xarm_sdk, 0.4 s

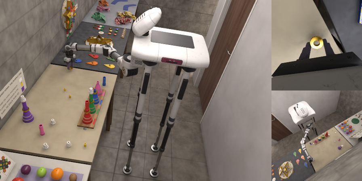R 823 -312 42, 0 0 -100, -37 -93 0, 42. Base. Camera 179 1418 1301, 0 -77 -63, -99 -10 12
arm.set_servo_cartesian([823.4, -312.1, 42.0, 179.9, -0.2, -21.7])
arm.set_gripper_position(325)
base.move(0.0, 0.0, 0.0)

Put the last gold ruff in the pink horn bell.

arm.set_servo_cartesian([823.2, -312.1, 82.0, 180.0, -0.2, -21.7])
arm.set_gripper_position(248)
base.move(-0.1, 0.2, 0.0)
